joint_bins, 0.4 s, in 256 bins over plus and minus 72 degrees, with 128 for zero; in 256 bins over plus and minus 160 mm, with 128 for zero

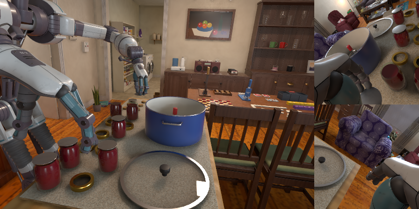R joints 16 68 13 110 63 -74 15, 601 -562 264, 0 0 -100, 100 0 0, 119, tips 21 -14 152, 34 130 154, 9 130 155. L joints 97 70 -100 121 75 -40 6, 574 235 153, -1 0 -100, -67 75 1, 39, tips 22 -28 153, 34 -85 154, 9 -90 155. Torso joints 531. Base. Camera 838 -847 442, -13 94 -32, 99 15 4

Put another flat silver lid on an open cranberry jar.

128 128 128 128 128 128 128 255 128 128 128 128 128 128 128 128 128 131 116 131 131 119 120 147 53 128 128 128 128 128 128 128 128 128 128 128 128 128
